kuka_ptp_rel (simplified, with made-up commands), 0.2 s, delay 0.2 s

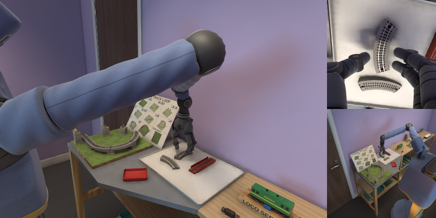R joints 116 28 -125 97 -65 20 -120, 813 -172 51, 0 0 -100, 11 -99 0, 46, tips 0 -35 176, 15 34 178, -15 34 178. Torso joints 603. Camera 98 -824 566, 63 72 -29, 76 -66 2

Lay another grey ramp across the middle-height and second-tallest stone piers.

PTP_REL {A1 -0.51, A2 -0.03, A3 -0.12, A4 -0.06, A5 0.31, A6 -0.43, A7 -0.23}
